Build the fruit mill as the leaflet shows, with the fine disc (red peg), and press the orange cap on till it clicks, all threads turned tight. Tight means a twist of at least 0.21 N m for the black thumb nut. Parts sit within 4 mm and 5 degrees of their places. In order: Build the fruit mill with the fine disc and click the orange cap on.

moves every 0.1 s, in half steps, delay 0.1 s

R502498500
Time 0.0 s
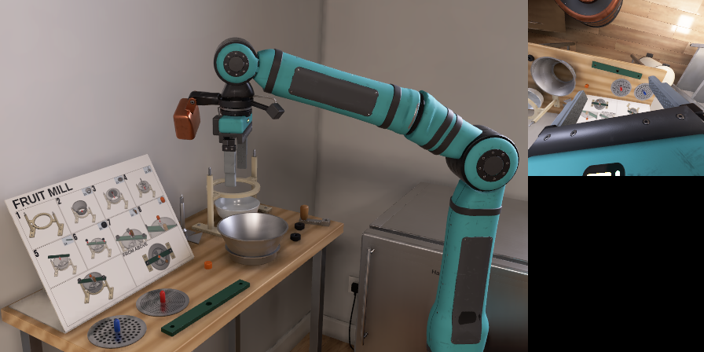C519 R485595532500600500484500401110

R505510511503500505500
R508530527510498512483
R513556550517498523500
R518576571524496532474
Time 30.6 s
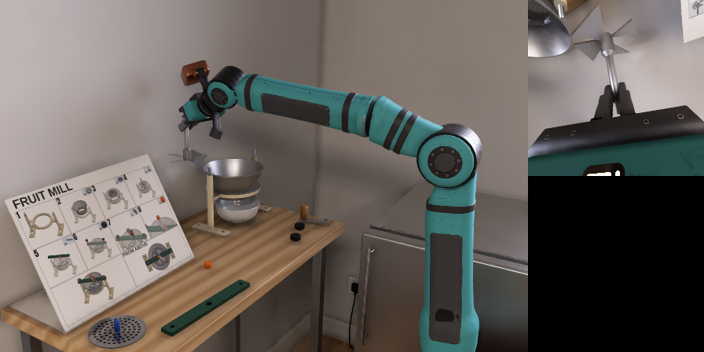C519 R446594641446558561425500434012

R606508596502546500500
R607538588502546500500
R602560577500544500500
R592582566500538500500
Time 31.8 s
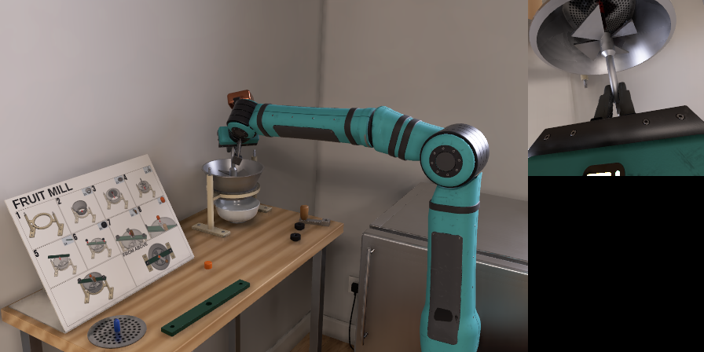C519 R477619669481558579403500477012

hold
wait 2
R502498498
R504504499
R504508499
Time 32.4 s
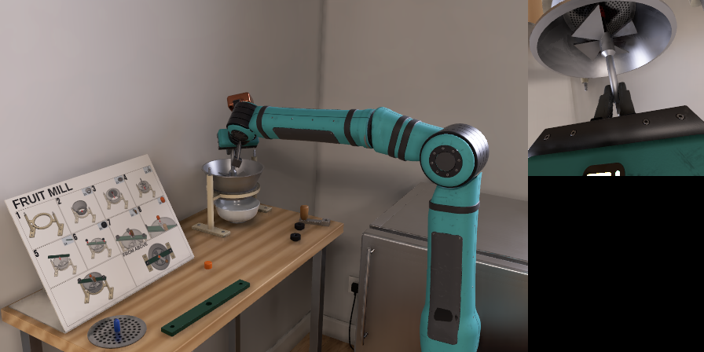C519 R477620669481558579403500477012

R505510497
R503510496
R503512496
R502512498
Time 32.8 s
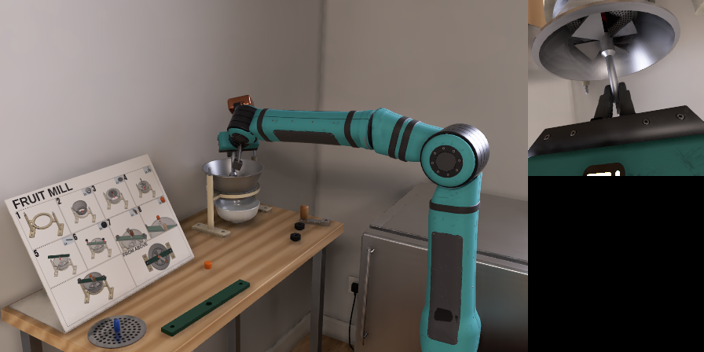C519 R477622669481558579403500477012

R502512498
R502512498
R501512496
R501512496
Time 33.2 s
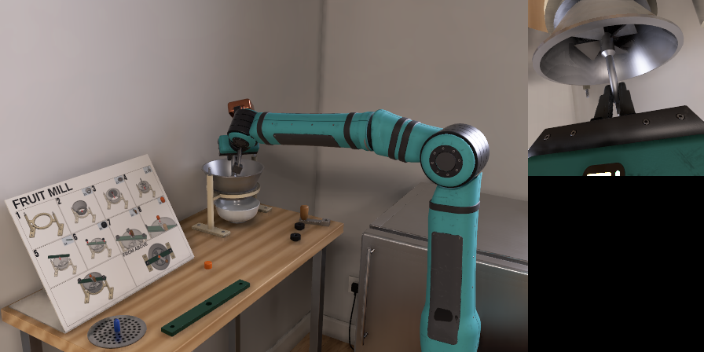C519 R477625669481558579403500477012

R501510496
R502510498
R502512498
R502512498
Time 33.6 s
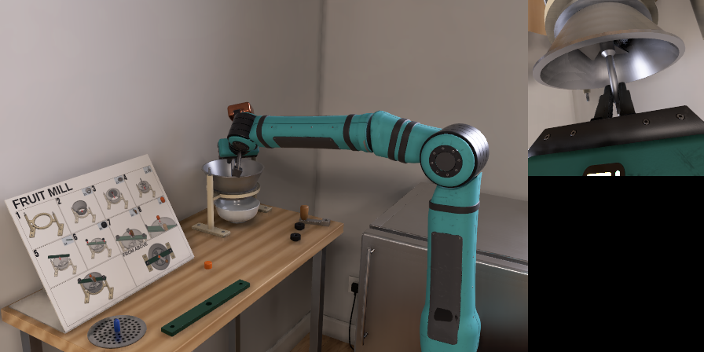C519 R477628669481558579403500477012

R503512496
hold
hold
R500496498
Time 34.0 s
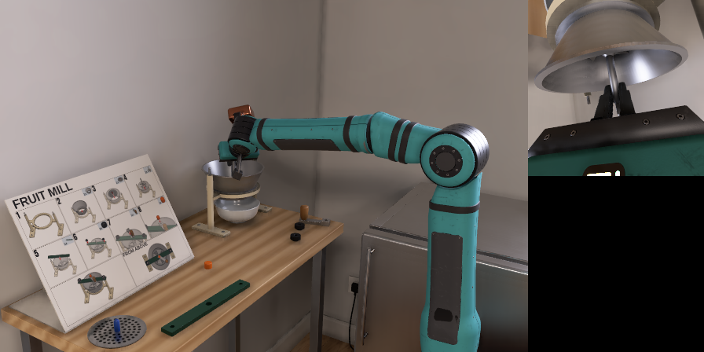C519 R477629669481558580403500477012

hold
hold
R502496498
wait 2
R502496498500500500522
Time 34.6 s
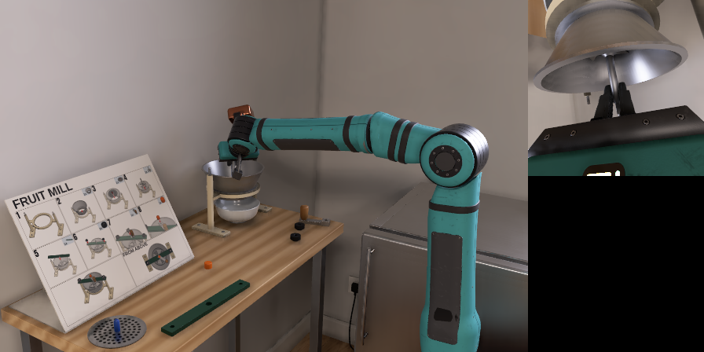C519 R477629669481558579403500477012

hold
hold
hold
R504490486
R509476467
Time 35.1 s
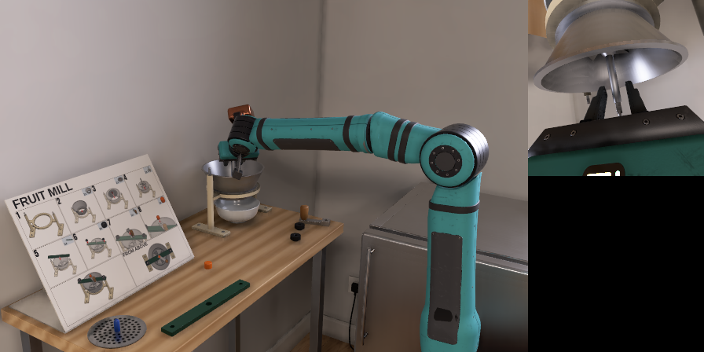C519 R477629669481558579403500477034

R515462437498506500500
R519452408496514499500
R517458383490522499503
R511474368486524498500
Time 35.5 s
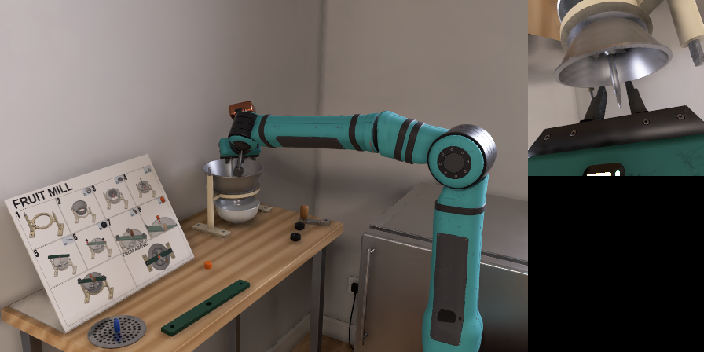C519 R479625661483558579402500479034

R506492361482526497500
R500508359478524499500
R496518358476524499505
R494524358476524501500
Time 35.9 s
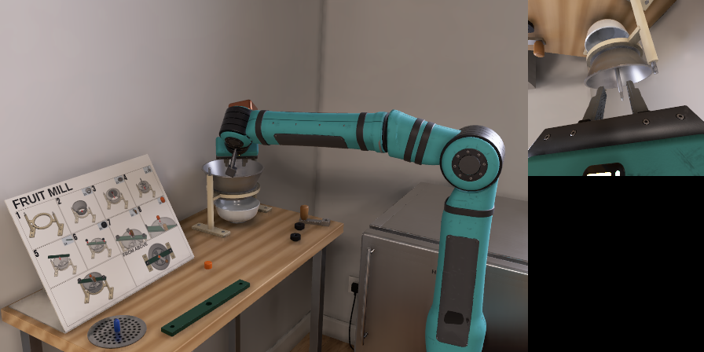C519 R480622639495565576400500493037

R492530357476524499503
R492534357476526501500
R490536359478528501504
R489538361477530503500
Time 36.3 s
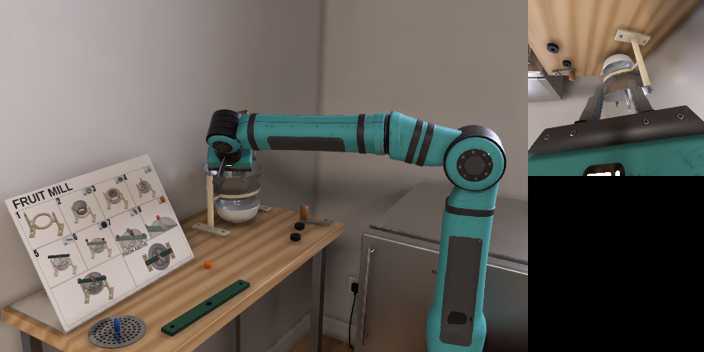C519 R479627616504574567400499507045

R487542361477532503500
R485548363477534505500
R485552363475534507504
R483554364473532508500
